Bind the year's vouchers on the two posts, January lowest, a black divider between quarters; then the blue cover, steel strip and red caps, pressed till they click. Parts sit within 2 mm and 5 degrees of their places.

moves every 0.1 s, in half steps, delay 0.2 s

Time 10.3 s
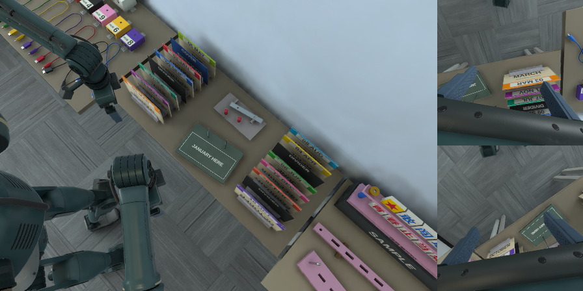C570 R464687288500600500463500593110e471642214 L429696355500600499464500593110e364617384

hold
L499500502
L500496506501496498500
L501490517501490498500
L499486529499482496500
L497482539500476494500
L494478549501472492500
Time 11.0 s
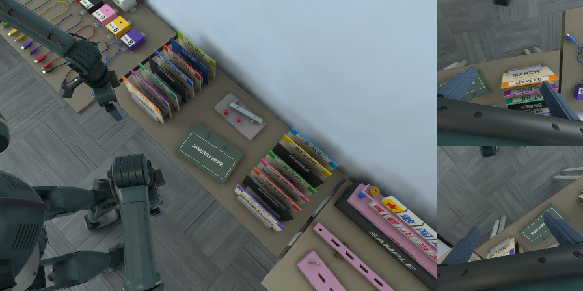C570 R465687288500600500463500593110e471642214 L429695357501600500461500592110e362617384

L492474556499466491500
L487472563497460491500
L483474568495454490500e440522509
L478476571491452489500e438530509
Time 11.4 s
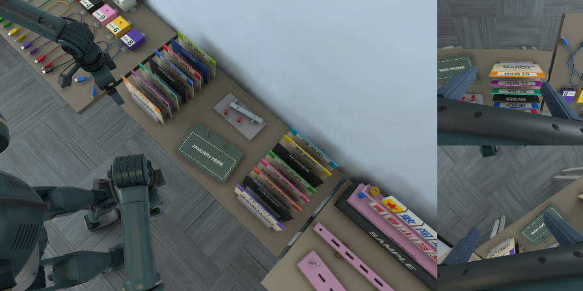C570 R465687288500600500463500593110e471642214 L427690367506600500443504582110e353620387

L475480570489450488500
L473486567485448489500
L473494563482448490500
L476502553478450490500
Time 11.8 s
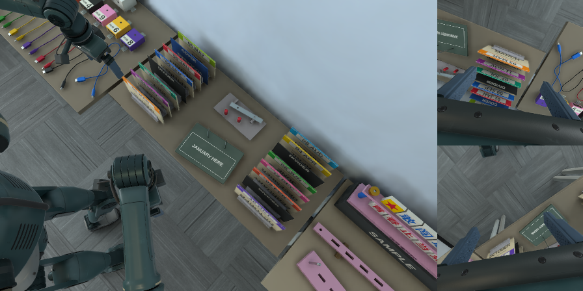C570 R464687288500600500463500593110e471642214 L423685382516599497418514556110e340627389

L481510544475452494500
L489518534472456495500
L497524522470460496500e494578513
L507528511469464498500e508584515
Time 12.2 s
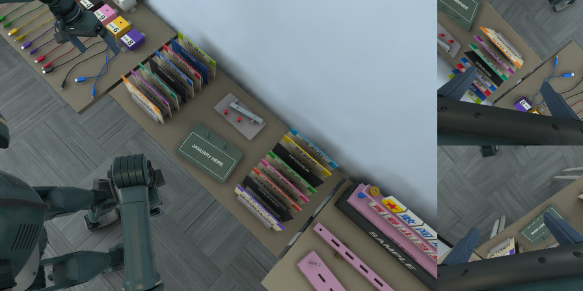C570 R464687288500600500463500593110e471642214 L418685394525596488405527518110e330642392

L519530500468470502500e521582511
L530528491469474504500e536576512
L538524481473478506500e547568510
L547516474475484506500e556556508
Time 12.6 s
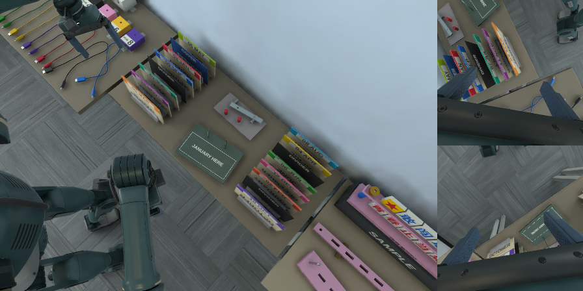C570 R464687288500600500463500593110e471642214 L419690397532591474405529485110e331660395

L551512467478488509500e563546506
L553506461482492511500e570534505
L554500459486494510500e567524501
L552494458489496509500e568516500
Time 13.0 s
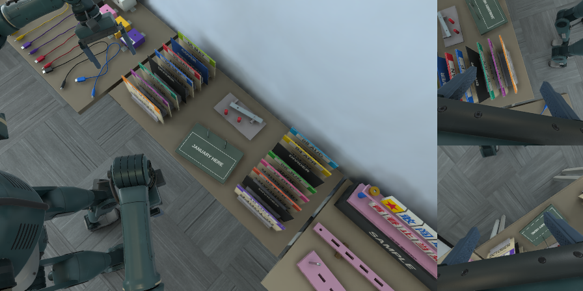C570 R464687288500600500463500593110e471642214 L429695391531586460407519468110e343672397

L547490461492498510500e564508498
L542488463496500511500e558502496
L537486466497500509500e554496495
L532486468499500508500e546494494
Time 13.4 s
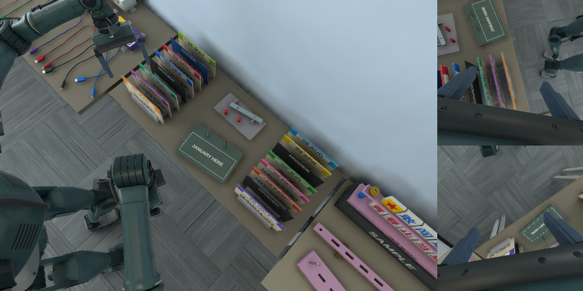C570 R464687288500600500463500593110e471642214 L440694383525585454407508464110e358676397

L525488475500500506500e537492496
L519490481501500504500
L513492485501500503500
L509496492
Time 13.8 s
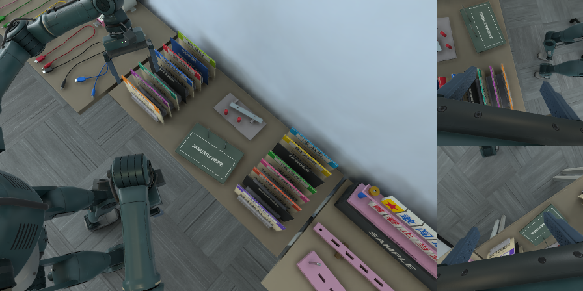C570 R465687288500600500463500593110e471642214 L447691376519586453407501464110e368675396

hold
L500500500
hold
hold
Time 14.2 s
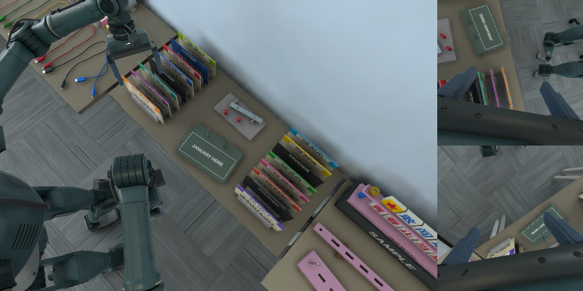C570 R465687288500600500463500593110e471642214 L449690374518587453407500464110e372675395

hold
R497500501
R492502504503504503500
R484502509508508509500
R477502513509512516500e502506494
R468502521512518521500e502508494
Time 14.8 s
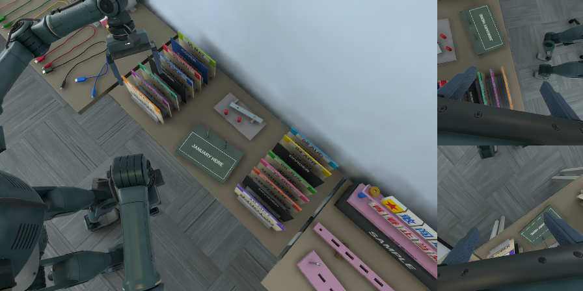C570 R463687289498600501465498594110e471642214 L449690374518586453407500464110e371675395

R460500525514522526500e501508490
R450496530516528533500e502512488
R444488534518534540500e503514486
R439478537518538546500e503516486
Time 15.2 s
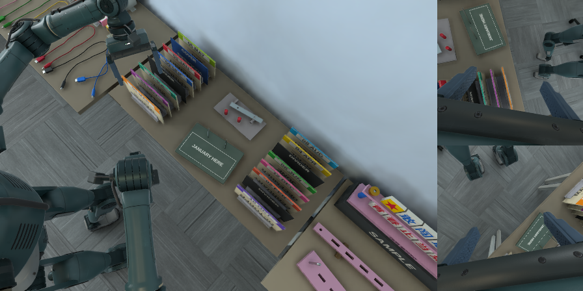C570 R456687293482598512481484597110e472644212 L449690374518587453407500464110e371675395

R439468538516542552500e503522484
R437456542513548561500e503524484
R441444544510552571500e502524482
R447430544506554578500e501524477
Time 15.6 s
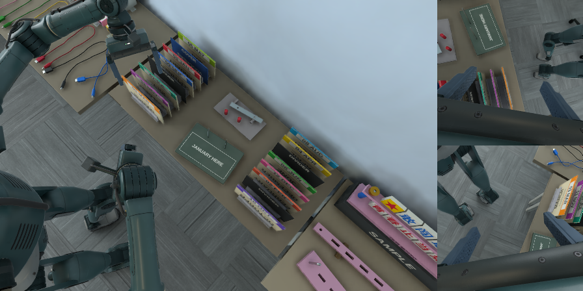C570 R442681302456583533519473594110e472647209 L449690374518586453407500464110e371675395

R461418542500554587500e501524479
R478408539495556595500e500528475
R498400537490556604500e499534477
R518398534485554613500e498534474
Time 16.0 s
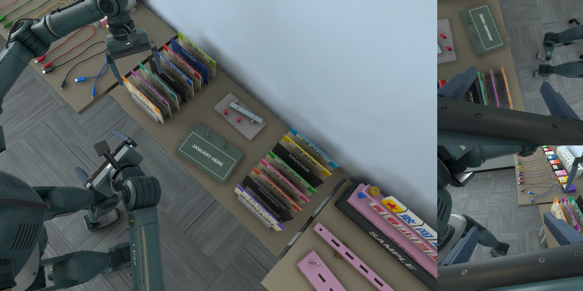C570 R432665311434548558566499575110e473652205 L449690374518586453407500464110e371675395

R545402528483550621500e496528473 Le500500500
R571410522480548628500
R598426516478544634500
R622446507479542638500
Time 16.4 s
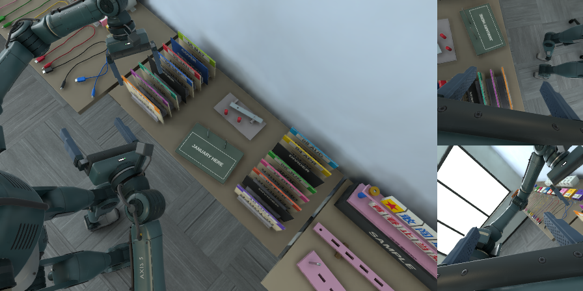C570 R439644318443500582561567542110e472658200 L449690374518586453407500464110e371675395

R643468495481540644500
R658494481486540647500
R670522466490540651500
R672550448496542651500e486520466
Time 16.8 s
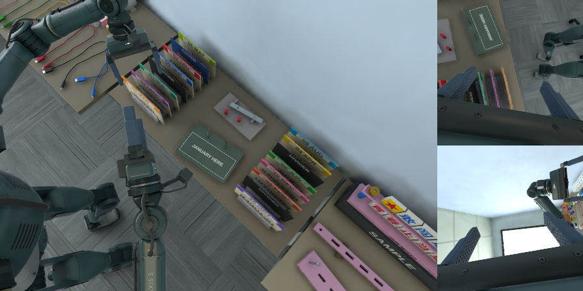C570 R466634319487476596477595521110e471663193 L449690374518586453407500464110e371675395

R665572429501546648500
R650588411506550645500
R627602397509552642500e481510462
R596610389514554635500e480502459
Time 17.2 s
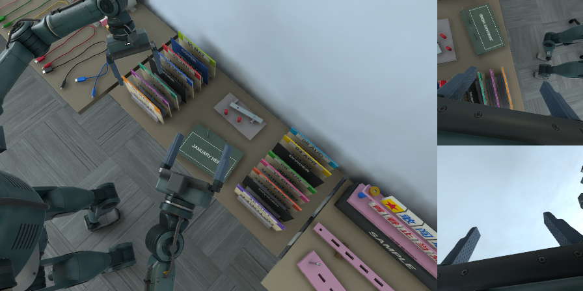C570 R502646306539496592411525539110e468668185 L449690374518586453407500464110e371675395

R566608385514556627500e479502461
R539604384513556618500
R510596387512556614500
R486584396511554607500
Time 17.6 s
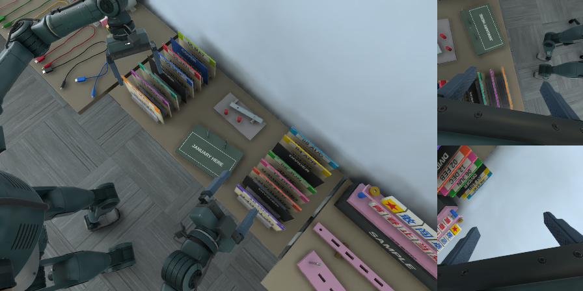C570 R521670282557540572453444568110e463669176 L449690374518586453407500464110e371675395

R467568404509552598500
R453554415505548590500
R446540423504542583500
R443526432502538575500
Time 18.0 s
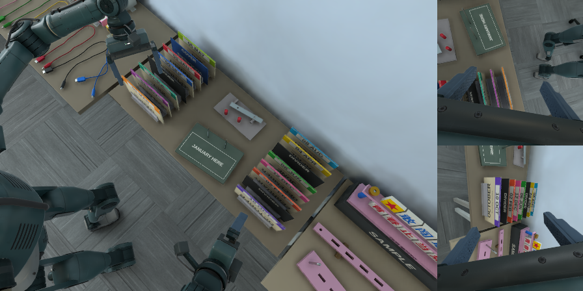C570 R517686260537574556533433567110e459669169 L449690374518586453407500464110e371674395

R443516439499534567500e485502482
R444508447497528560500e489504488
R450502456497522552500
R455498464496518543500
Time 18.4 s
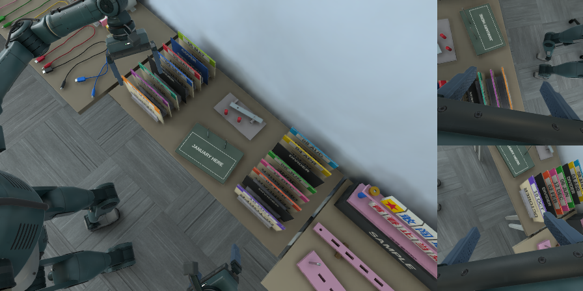C570 R504691245508587549579464550110e455668164 L449690374518586453407500464110e371674395

R462494468497514535500
R468494475497512527500
R477494482497508520500
R485496489497504514500
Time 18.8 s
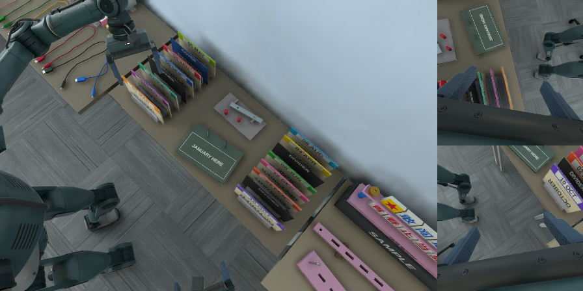C570 R495690237488587547592492539110e452668161 L449690374518586453407500464110e371675395

R493498496
hold
R500500500500500500500
hold
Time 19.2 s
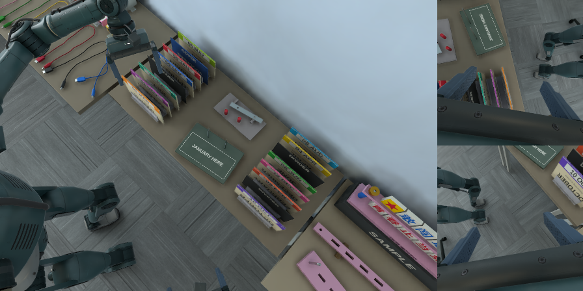C570 R492690235482587547593500536110e451667160 L449690374518586453407500464110e371675395

hold
R500504500e501510503 L500504500
R500516500e501522503 L500516500e500514500
R500534500e500532500 L500532500e500528500
R500546500e497538497 L500546500e498538499
R500542500e499534497 L500542500e498536499
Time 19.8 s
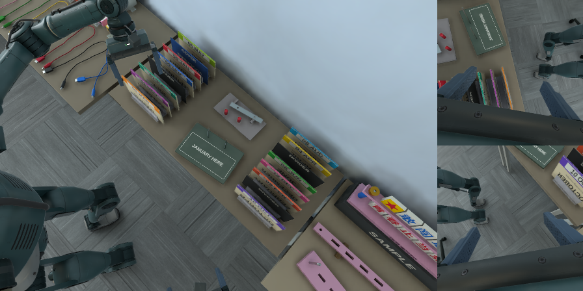C570 R492691235482587547593500536110e451669160 L449691374518587453407501464110e371676395

R500534500e500532500 L500534500e500532500
R500530500e500530500 L500530500e502530501
R500530500e500532500 L500530500e502532501
R500520500e503532503 L500522500e506530500
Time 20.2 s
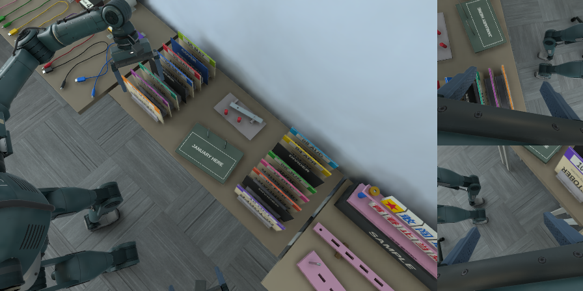C570 R492700235482587547593500536110e451677160 L449700374518587453407501464110e371684395

hold
R500500500
hold
hold
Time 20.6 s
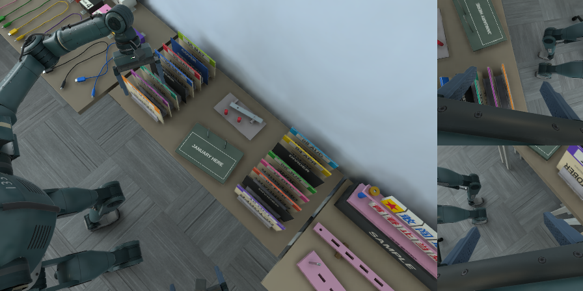C570 R492705235482587547593500536110e451683160 L449705374518587453407500464110e371689395

hold
L500500500 B503499503
B510495512
B521489524
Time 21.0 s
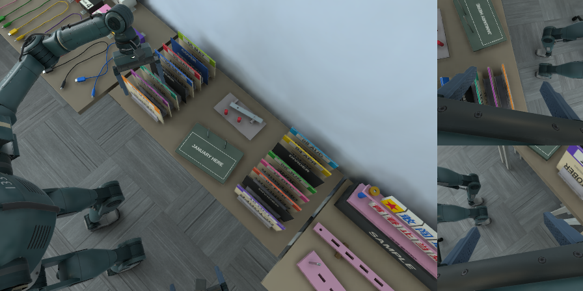C570 R493704235482587547593500536110e451683160 L449705374519586453407500464110e371689395

B533483536
L504502499499500502500 B543478546
L502502501 B551475555
B555474560
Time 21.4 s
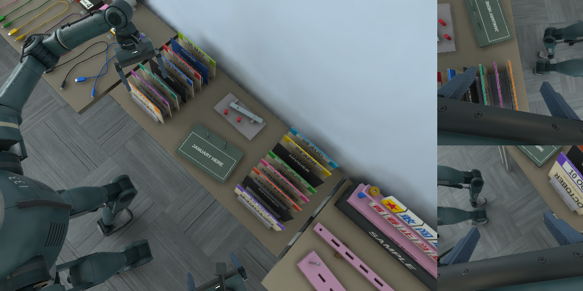C570 R506704244478587545590500544110e467683165 L451704380522586455410501456110e372689394

B558473563
B557473562
B554475559
L500500500 B549477553
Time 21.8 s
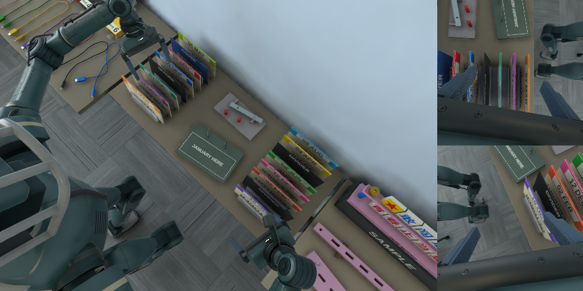C570 R534705270470587540580500559110e508683184 L456704393530586460420500441110e375689393

B541480546
B532484536
B521490523
B509495510
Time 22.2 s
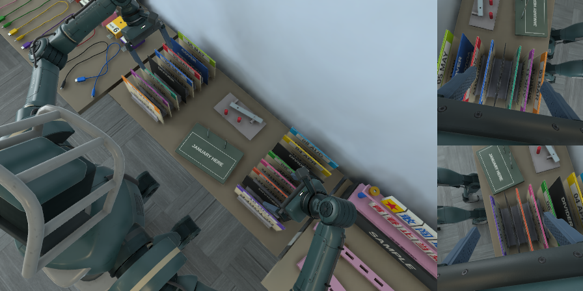C570 R554705295464587535570500571110e543683207 L457705404535587464430500429110e377689392

hold
hold
hold
hold
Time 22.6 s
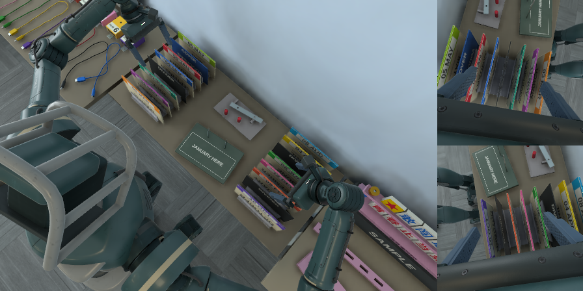C570 R556704299464587534568500573110e552683215 L457704406537586466432500427110e378689392

hold
hold
B501499499
B503496495
B506494492
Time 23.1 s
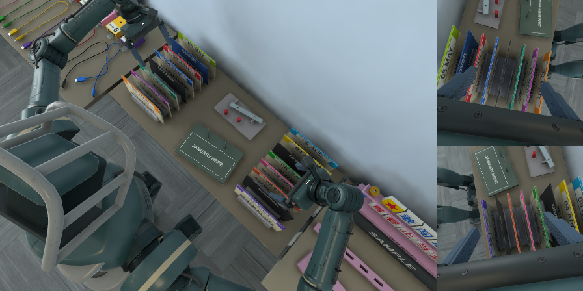C570 R556705299464587534568500573110e552683214 L457704406537586466432500427110e378689392

B505495494
hold
hold
hold
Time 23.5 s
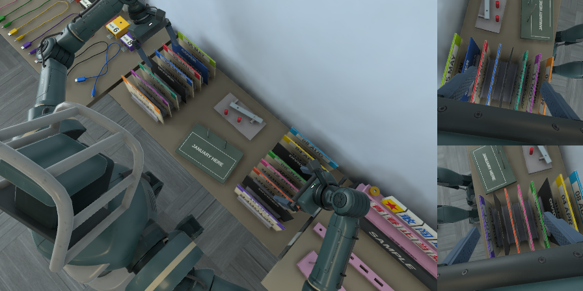C570 R560705297464587535570500572110e553683212 L462705406536587465430500428110e383689392

hold
hold
hold
R497524503500500500460 L506506506500500500460
R492550506497498501460 L515514518500500500460
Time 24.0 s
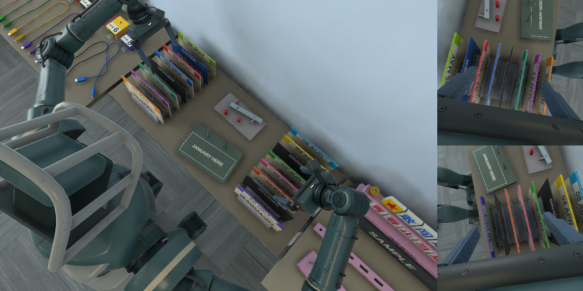C570 R559705297464587535570500572110e553683212 L462704406536586465430500428110e382689392

R491560508497498501460 L527524532500500500460
R491554508498498499460 L538534542500500500460
R494534504500500500460 L545538549500500500460
R497510501500500500460 L543536548501500498460
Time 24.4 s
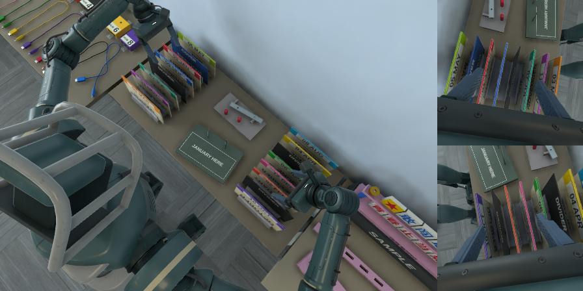C570 R558714298463587533569501573083e553685212 L466708411536586465430500428085e386690393

R500500500500500500460 L532528536501500498460
R500498500500500500460 L520518523502500501460
L509508511502500501467
hold
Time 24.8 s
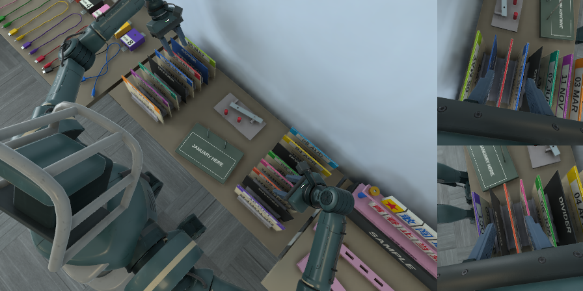C570 R557717299463587533569501573047e552686211 L474715420536586464430500428049e398691394

R500500500
hold
hold
L498510499
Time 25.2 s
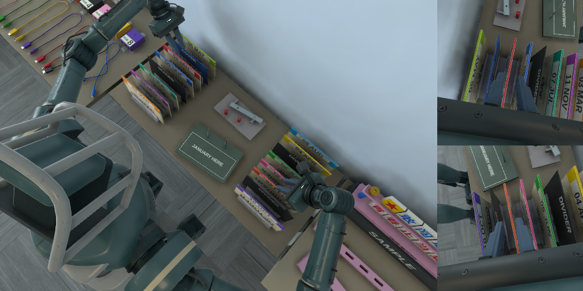C570 R557717299463587533569501573021e552686211 L475716421536586465430500429021e400690394

L496524499
L497544501
L500560500
L500570500
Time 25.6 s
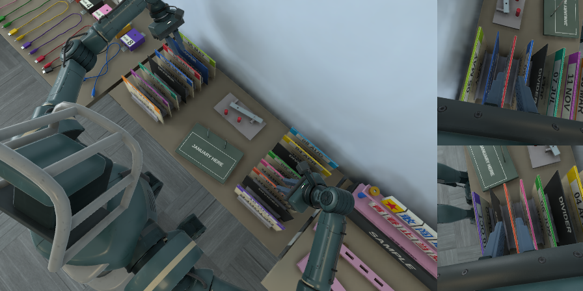C570 R557717299463587533569501573021e552686211 L474719421536586465430500428021e399692393

L500566500
L500552500
L500532500
L500514500
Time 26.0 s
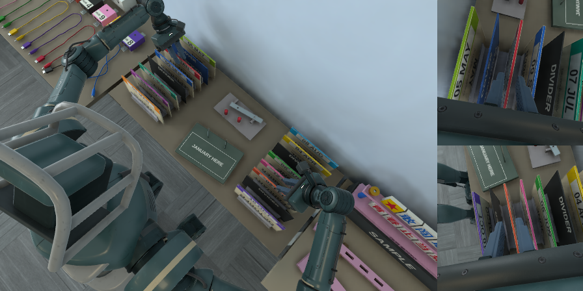C570 R557717299463587533569501573021e552686211 L474733421536586465430500429021e398697392

hold
hold
L500500500500500500480
hold
hold
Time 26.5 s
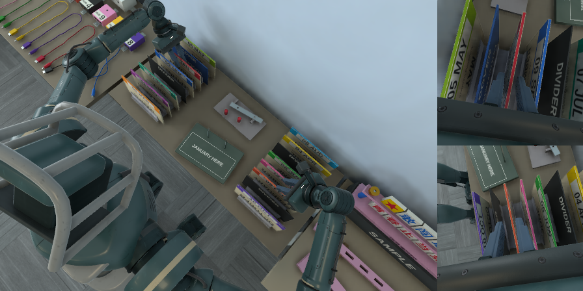C570 R557717299463587533569501573021e552686211 L474736421536586465430500429021e398699391

hold
hold
hold
hold
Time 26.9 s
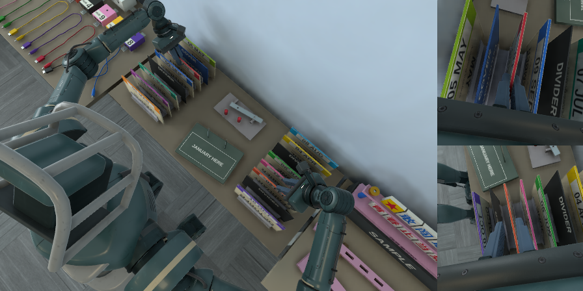C570 R557717299463587533569501573021e552686211 L474736421536586465430500429005e398699391

hold
L500482500
L500460500
L500428500
L500406500e504456512
L503394499
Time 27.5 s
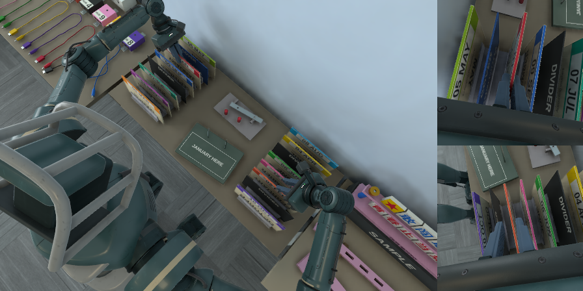C570 R557717299463587533569501573021e552686211 L474731421536586465430500428005e398698392

L504396495
L511418479503500497500
L520442460506498494500
L526472435515498488500
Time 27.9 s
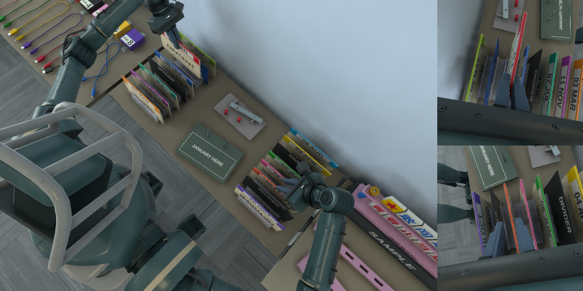C570 R557717299463587533569501573021e552686211 L475709420537586465430501428005e400688394

L531492413523498480500
L532502403527496475500
L533504401527496475500
L535506402527496475500
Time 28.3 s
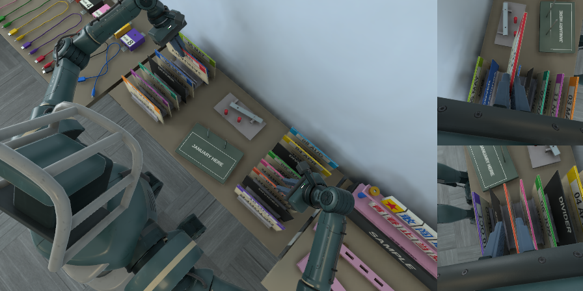C570 R557717299463587533569501573021e552686211 L481704404546586478433518429005e394690394

L535508402528498473500
L535510402528498473500
L537512403529498476500
L539514403529498476500e535526495
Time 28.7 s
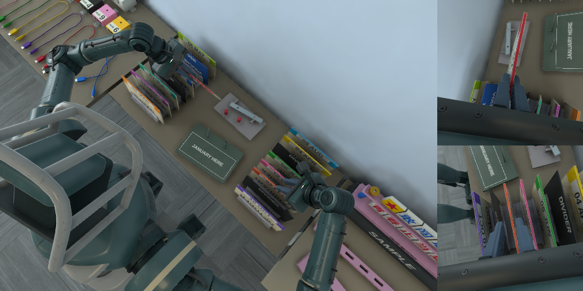C570 R557717299463587533569501573021e552686211 L488705383562578498440545433005e387695392

L538516405529496476500
L536516405530496474500e571560477
L537516403530498474500e585594453
L534518404530498474500e584614427
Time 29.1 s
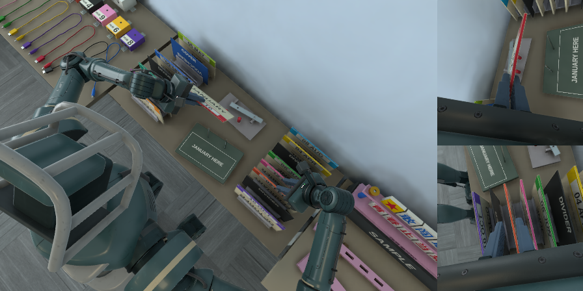C570 R557717299463587533569501573021e552686211 L496709362575565515452568445005e395702390

L530518411530496474500e569614409
L517518430530494474500e531598409
L505522449530496474500e489582418
L492530466530496474500e450568430
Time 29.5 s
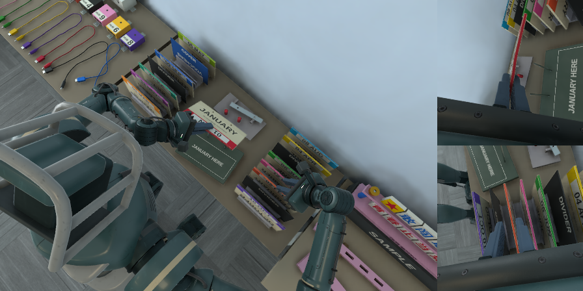C570 R557717299463587533569501573021e552686211 L503713342585545529468586461005e412724376

L486538478530496474500e425558435
L483544482527496475500e412548437
L480546483526498479500e415536440
L480534483517498487500e440520459
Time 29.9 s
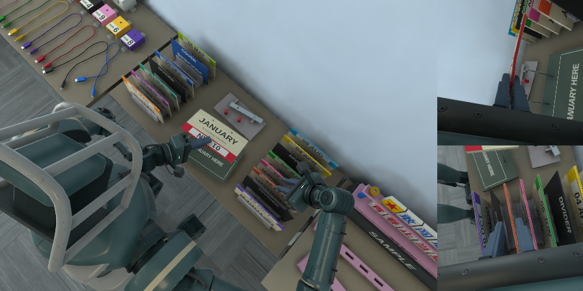C570 R557717299463587533569501573021e552686211 L502720335590521539486597479005e404740360

L484518486509498492500e467506478
L490506492
L497502497
hold
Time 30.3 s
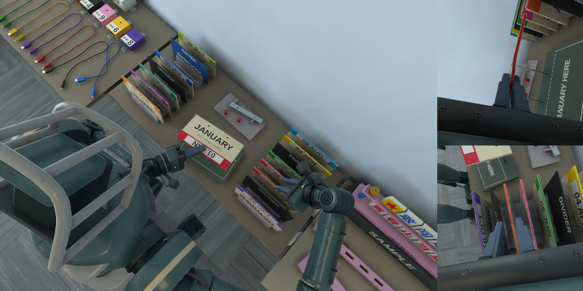C570 R557717299463587533569501573021e552686211 L498726331591509541495599490005e391745351

hold
L500506500502500501500
L500514500502502501500
L500522500502502501500
L500524500
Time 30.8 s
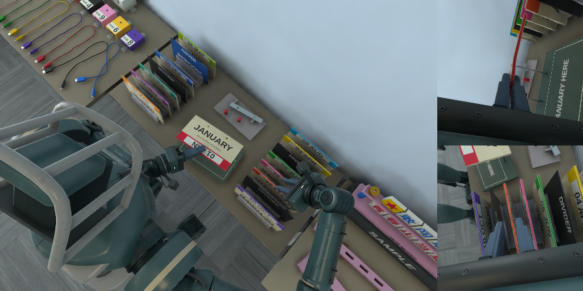C570 R557717299463587533569501573021e552686211 L498727331590509542494599490005e390745350

L500524500
L500526500e485504489
L499524502e485506482
L501518503e487506483
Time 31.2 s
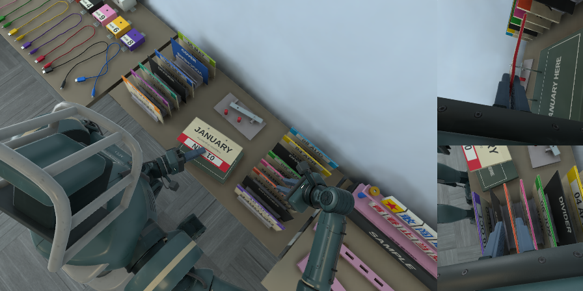C570 R557717299463587533569501573021e552686211 L498732331591509541494599491005e388745350

L500508500
hold
hold
R500512500 L500510500
